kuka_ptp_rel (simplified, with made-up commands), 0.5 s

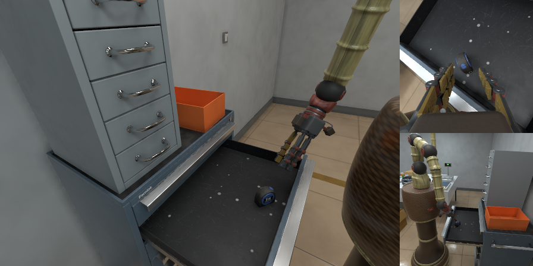R joints -4 2 96 69 65 39 -134, 344 183 159, -14 56 -82, 95 -15 -27, 53. Torso joints 462. Camera -155 561 606, 86 -14 -49, -19 -98 -6

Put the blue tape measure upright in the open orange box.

PTP_REL {A1 -18.39, A2 -1.28, A3 -0.04, A4 2.32, A5 4.74, A6 -16.78, A7 -2.97}
